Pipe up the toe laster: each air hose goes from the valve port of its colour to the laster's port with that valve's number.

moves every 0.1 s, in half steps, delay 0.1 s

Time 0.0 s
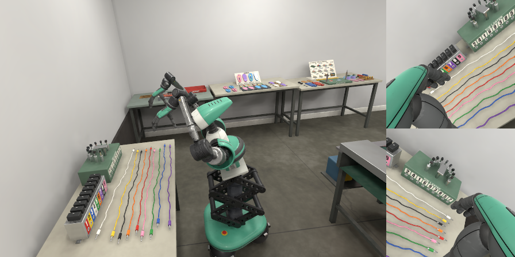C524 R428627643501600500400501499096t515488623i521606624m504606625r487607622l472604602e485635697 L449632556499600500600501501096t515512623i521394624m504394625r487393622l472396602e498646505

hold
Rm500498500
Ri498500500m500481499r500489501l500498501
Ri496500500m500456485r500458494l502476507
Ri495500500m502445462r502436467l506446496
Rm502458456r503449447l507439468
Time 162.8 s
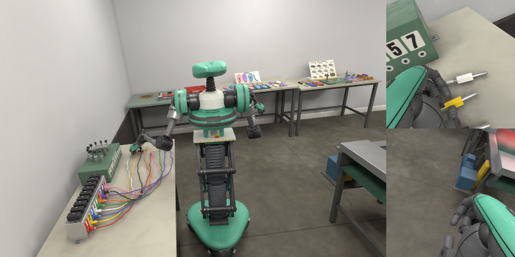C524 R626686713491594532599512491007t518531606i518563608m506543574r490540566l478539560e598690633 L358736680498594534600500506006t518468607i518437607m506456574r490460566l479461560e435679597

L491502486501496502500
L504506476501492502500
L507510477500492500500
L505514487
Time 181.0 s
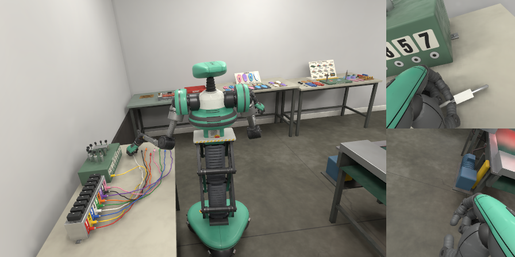C524 R626686713491594532599512492007t518531606i518563608m506543574r490540566l478539560e598690633 L350738678489594532594500533000t518462605i519446607m507457573r490460565l478461558e438685608

L502502499t504474481m500500497r500500497l501499497
L502494499t504475482i506524482m500500497r500500497
L500478500m500500497l500500498
L498460501t503478485i505522485m500500497r500500497l500500498
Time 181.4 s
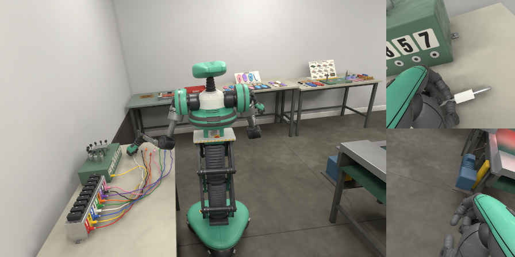C524 R626686713492594532599512491007t518531606i518563608m506543574r490540566l478539560e598690633 L350738678489594532595500533000t518461604i519446606m507457569r491460561l479460555e438685607

L499452503t502481488i504519487m500500497l500500498
L500454500t502484491i504516490m500500497r500499497l500499498
L500466500t502487493i503513492m500500497r499499497l500499498
L500484500m500500497l500499498
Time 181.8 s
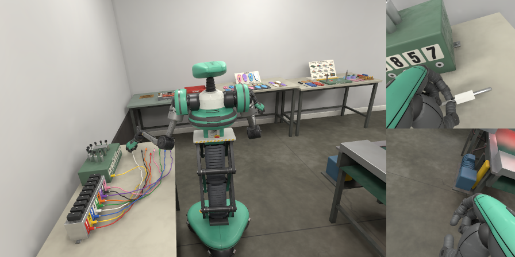C524 R626685713492594532599512491007t518531606i518563608m506543574r490540566l478539560e598690633 L350728678489594532595500533000t518462606i519446607m507457565r491459558l479460552e437684606

Lm500499498r499499499
Lr500498499l500499499
Lm500498499
L499484498500494500500e496496500
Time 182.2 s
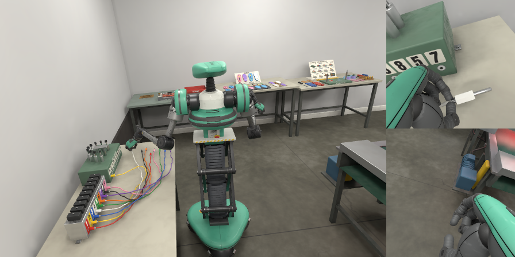C524 R626685713492594532599512491007t518531606i518563608m506543574r490540566l478539560e598690633 L350727678489594532595500532000t518462606i519446607m507455563r490458556l478458551e437684606

L499460498502486499500e494498505
L500436491502476499500e495500509
L503424479502468499500t502485491i503515491
L503424465502464499500
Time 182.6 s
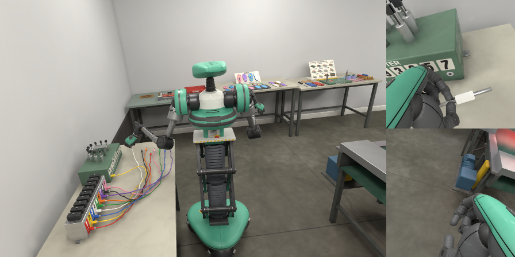C524 R626685713492594532599512491007t518531606i518563608m506543574r490540566l478539560e598690633 L350715676484594531588499548000t518462606i519446607m507454562r490457556l478458551e436684608

L506434453503464496500t502482489i504517489
L506446439503462496500t503479486i504519486
L508458429502462499500t503477484i505521484
L509470422502462499500t504475481i506523481e514502487
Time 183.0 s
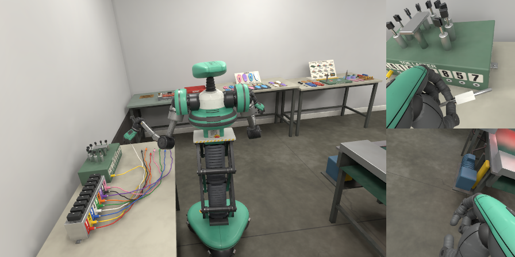C524 R626686713492594532599512491007t518531606i518563608m506543574r490540566l478539560e598690633 L352703663477593529571496570000t518462606i519446608m507454562r490457556l478458551e438685608

L510482415501462497500t504473479i506525478e518502482
L512492410501462497500e523504483
L512504405503462496500e529506482
L510512404503462496500e530506484
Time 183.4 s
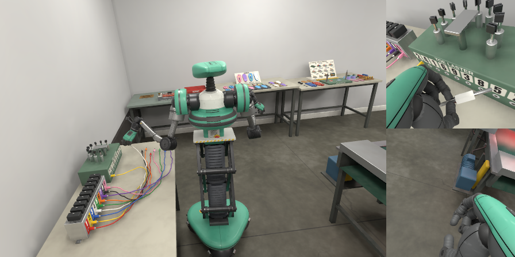C524 R626686713491594532599512491007t518531606i518563608m506543574r490540566l478539560e598690633 L354701643471593523549493587000t518461606i519446608m507454562r490457556l478458551e443686604

L510518404502462499500t504476483i506523482e531506485
L511526406502462499500t503480486i505520485m500500499r500499498l500499499e532504487
L510534409501464497500t502484490i503517489m500500498
L505540413501464497500t502487492i503514491m500500499
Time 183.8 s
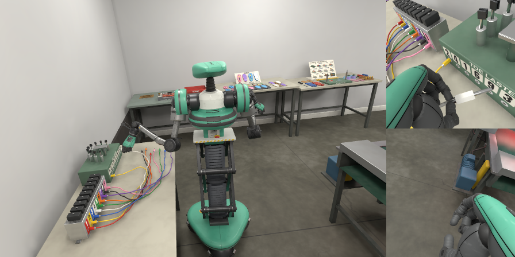C524 R626685713492594532599512492007t518531606i518563608m506543574r490540566l478539560e598690633 L356706623467593517523490597000t518461606i519446608m507454561r490457554l478457550e450687602

L503546419501462497500r499500500
L502552426502462499500t502485491i503515490m500500501r499500501l500501501
L499556434502464499500t503482488i504518488m500500502e503504505
L495562443502472499500t502485491i503515491m500500501e496500502
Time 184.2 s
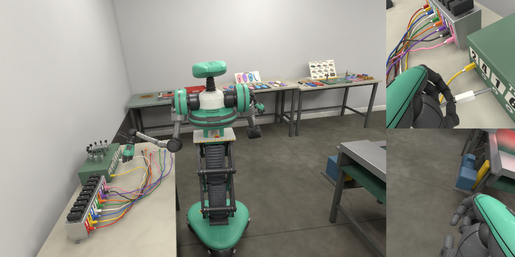C524 R626686713491594532599512491007t518531606i518563608m506543574r490540566l478539560e598690633 L356718606465593509495488599000t518462606i519446608m507454562r489457555l477458550e453688603

L490572452500486500500t503482488i504517488
L490568465t503479486i505520485
L491550482t503477483i505522483
L493526495500500500500t504474481i506524480m500500501
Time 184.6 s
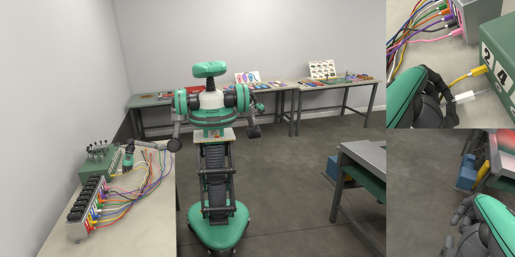C524 R626685713491594532599512492007t518531606i518563608m506543574r490540566l478539560e598690633 L354732598465593507488488599000t518462606i519447608m507454562r489457555l477458550e452688603

Lt504475481l501500500
L500502500t503477484i505522483
Lt503480487i505519486m500500499
L500500500t503482489i504517488
L498498501t502486492i503514491
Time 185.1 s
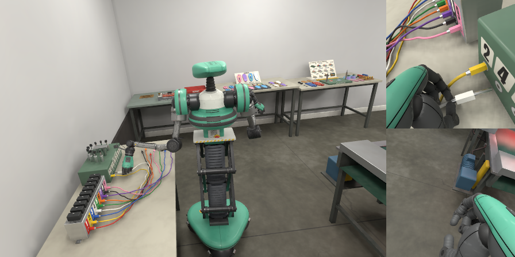C524 R626686713491594532599512491007t518531606i518563608m506543574r490540566l478539560e598690633 L353733598465593507488488599000t518462606i519447608m507454562r489457555l478458550e452688604

L492496502
L487496500t502484490i503515490m500500501
L485496501t503481488i504517488
L485498501t503479485i504520485
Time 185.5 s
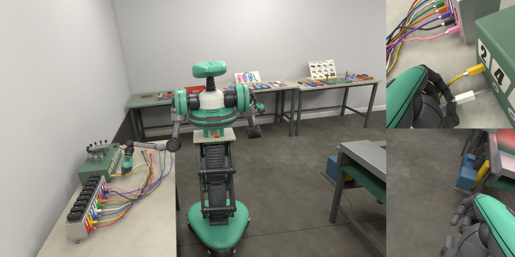C524 R626686713491594532599512491007t518531606i518563608m506543574r490540566l478539560e598690633 L352732598465593507488488599000t518462606i519447608m507455562r489457555l478458550e450687604

L484500503t504476483i505522483
L486498507t504474480i506524480
L490498507t505472478i507525477
hold
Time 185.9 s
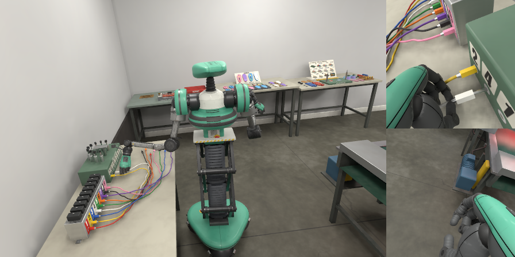C524 R626686713491594532599512491007t518531606i518563608m506543574r490540566l478539560e598690633 L349732599465593507488488599000t518461606i519446608m507454563r489457555l478458550e447687605

hold
L497500499
L486500498
L472498498i507526478
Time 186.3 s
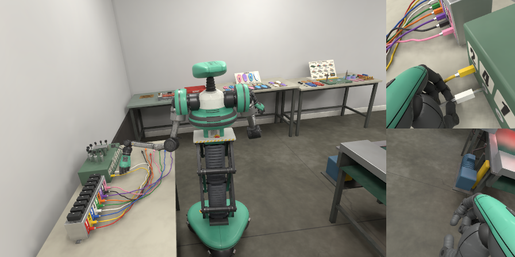C524 R626686713491594532599512491007t518531606i518563608m506543574r490540566l478539560e598690633 L348732599465593507488488598000t518461606i519446608m507454563r489457555l478458550e446687605

L465494501
L465496501
L465494501
L471498500
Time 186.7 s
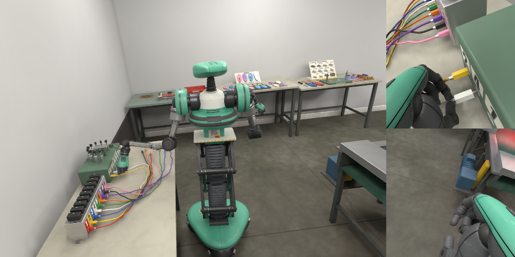C524 R626686713491594532599512491007t518531606i518563608m506543574r490540566l478539560e598690633 L344731599465593507488488598000t517461606i519446608m507454563r489457555l478458550e442686606

L476496500
hold
L482500500
L488502499
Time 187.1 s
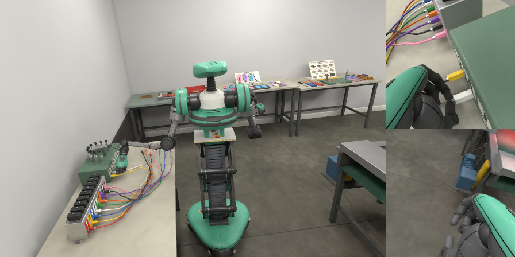C524 R627686713491594532599512491007t518531606i518563608m506543574r490540566l478539560e598690633 L343731599465593507488488598000t517461606i519446608m507454563r489457555l478458550e441685607

L495504498e500498491
L499504498
L499504498
hold
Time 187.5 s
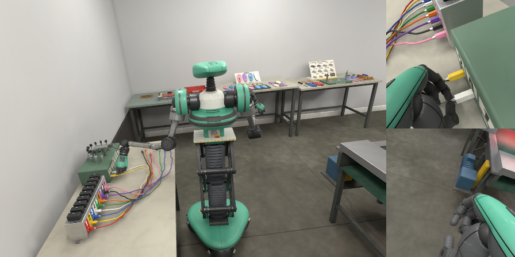C524 R626686713491594532599512491007t518531606i518563608m506543574r490540566l478539560e598690633 L343731599464593507488488599000t518461606i519446608m507454563r489457555l478458550e442686605

hold
Lt505474479r500500501
Lt503480486i504519486m500501503l500501501
Lt501495496i501505496m499501506r501503505l501501503
Lt500506501i499493500m499502509r500501506l501502506
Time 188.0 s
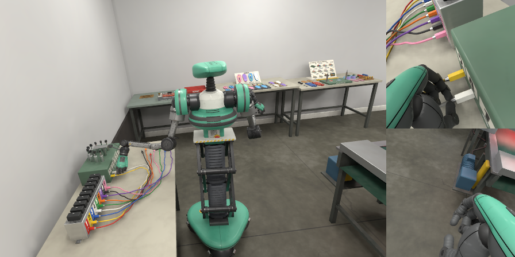C524 R626686713491594532599512491007t518531606i518563608m506543574r490540566l478539560e598690633 L343732598464593507488488599000t518461606i519446607m507456565r490458557l478459552e442686605

Lt500508502i499491500m500501505r500502508
L500502500t500509502i499490501m500500502r500501506
Lt500505500i499491501m500500502l500500502
Lt500501499r500500502l500500502
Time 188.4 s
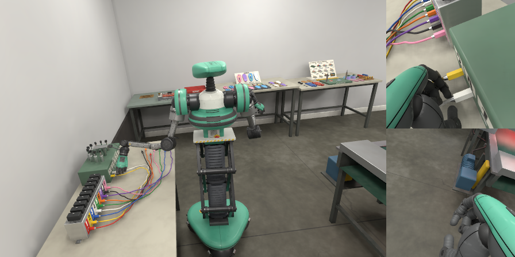C524 R626686713492594532599512491007t518531606i518563608m506543574r490540566l478539560e598690633 L343732599465593507488488599008t517470607i518439607m506456571r490460565l478460557e442686606

L502496495i499494501m500500502
L507480497t500499500m500500502l500500502
L512460501500502500500i499495502
L518448514498518501500
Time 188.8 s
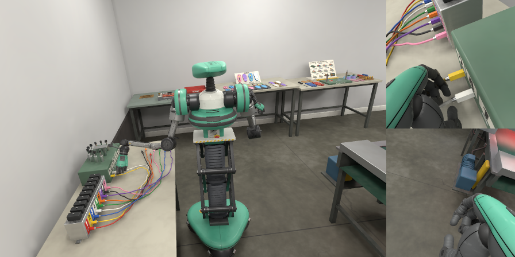C524 R625685713492594532599512492007t518531606i518563608m506543574r490540566l478539560e598690633 L344728599465593507489488599009t517469606i517433608m506457574r490460566l478460559e443686605

L524448526498534501500i500503500l501501501
L527456538498546501500
L529466546497552504500i500504499e547496460
L531476556497554504500e547494460
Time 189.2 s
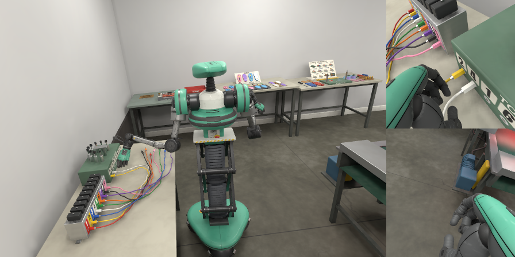C524 R626686713492594532599512491007t518531606i518563608m506543574r490540566l478539560e598690633 L350718607467593516521491597008t518469607i518436608m506457574r490460566l479461560e452686598

L535482563498554501500e544492468
L539488572498552501500i500501500e543492473
L544494579497552504500e533482458
L549502583497554504500e517464434
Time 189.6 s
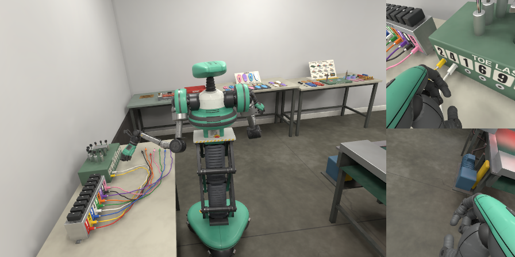C524 R626686713492594532599512491007t518531606i518563608m506543574r490540566l478539560e598690633 L359715623473593525557494582007t517469607i518437608m506457574r490460566l479461560e461683590

L552508586499554503500e505454431
L558516585498554501500e495450438
L565526584498554501500e496462455
L569534580498554501500e506476471
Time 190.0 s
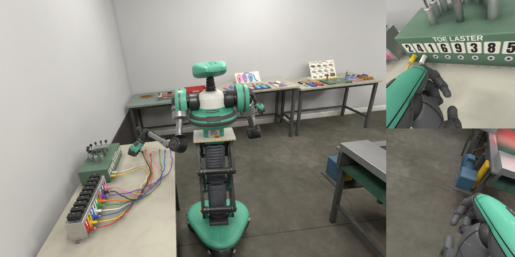C524 R626685713492594532599512491007t518531606i518563608m506543574r490540566l478539560e598690633 L372719642483593531585498552007t517469607i518437608m506457574r490460566l479461560e461674578

L573540574499552503500e508480476
L576546561499550503500e493466468
L576550543498544501500e492466470
L560542524498526501500e504484485
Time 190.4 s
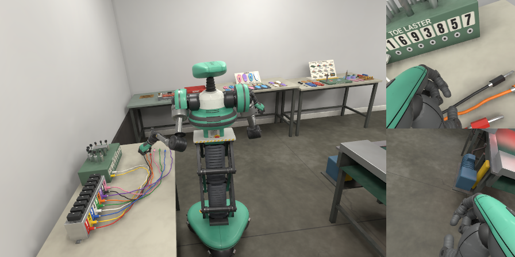C524 R626685713492594532599512491007t518531606i518563608m506543574r490540566l478539560e598690633 L389728656494594534598500518007t517469607i518437608m506457574r490460566l479461560e461668572

L540530510500508500500e506494495
L521516503e500496496
Le499496498
hold
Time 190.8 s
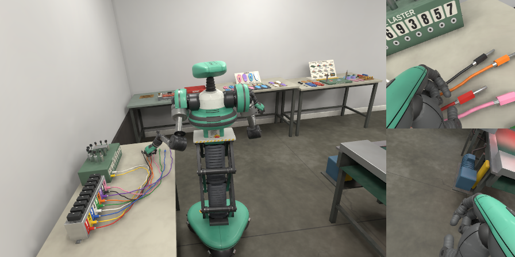C524 R626686713491594532599512491007t518531606i518563608m506543574r490540566l478539560e598690633 L395732658495594534599500515007t517469607i518437608m506457574r490460566l479461560e462668571

hold
hold
hold
L495508503500498500500
L491518504500494500500
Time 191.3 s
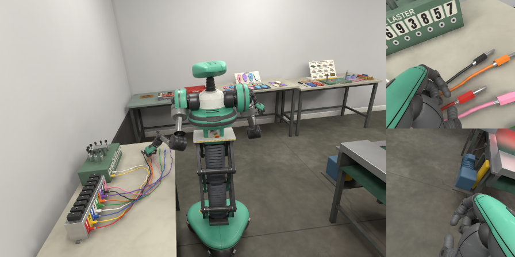C524 R626686713491594532599512491007t518531606i518563608m506543574r490540566l478539560e598690632 L394733658495594534599500515007t517469607i518437608m506457574r490460566l479461560e462668572

L491526504500492500500
L495528503500492500500
L496522502e495510509
L498514501e485500501
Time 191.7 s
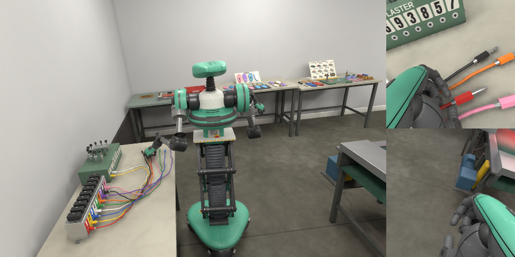C524 R626686713491594532599512491007t518531606i518563608m506543574r490540566l478539560e598690633 L393738659493594534598500520007t517469606i518437608m506457574r490460566l479461560e462672575

Le488498499
L500510500t500499500
hold
hold
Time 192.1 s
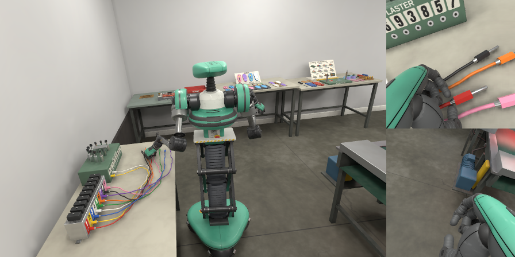C524 R626686713491594532599512492007t518531606i518563608m506543574r490540566l478539560e598690633 L393738659493594534598501520007t518469606i518437607m506457574r490460566l479461560e461671574

Lt500497500i500502500
Lt500495500i501504500
hold
Li501505500
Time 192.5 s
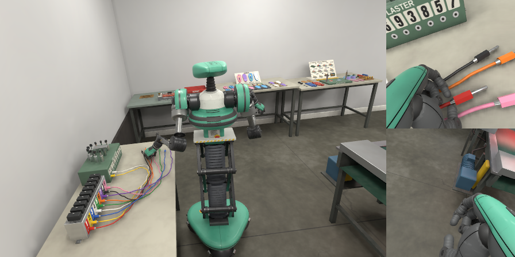C524 R626686713491594532599512491007t518531606i518563608m506543574r490540566l478539560e598690633 L392738658492594534598501520004t518466606i518439608m506457574r490460566l479461560e461671574

Li500505500
Li499500500
Lt499500499i500503498l500500499
Lt501491495i502512494m500500498r500500498l500499498
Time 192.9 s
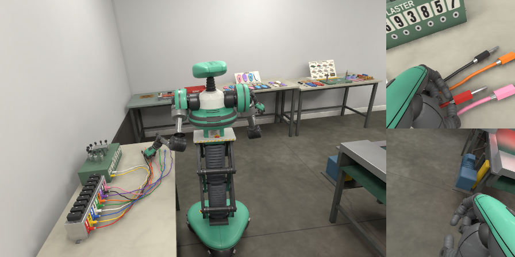C524 R626686713491594532599512491007t518531606i518563608m506543574r490540566l478539560e598690633 L392738659492594534598501520001t518465606i518440607m506457574r490460566l479461560e461671574

Lt500498501i500502501m500500501r500501500l500499500
Lt500498502i500497502m500500501r500500501
Lt500492497i501507497m500499500r500500499l501500500
Lt501491495i502509495m500500497r500500497l500500498
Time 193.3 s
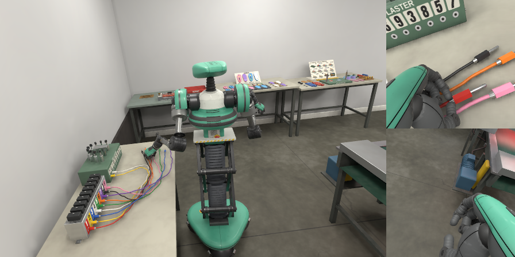C524 R626686713491594532599512491007t518531606i518563608m506543574r490540566l478539560e598690633 L393738659492594534598501520000t518462605i519442607m506457574r490460566l479460560e461671574

Lt500494496i501508496r500500497
L500500500t501493496i502509496m500500497r500500497l500500497
L500490500t500492496m500500497r500499498
L500474500t501491495i502510495r500499498
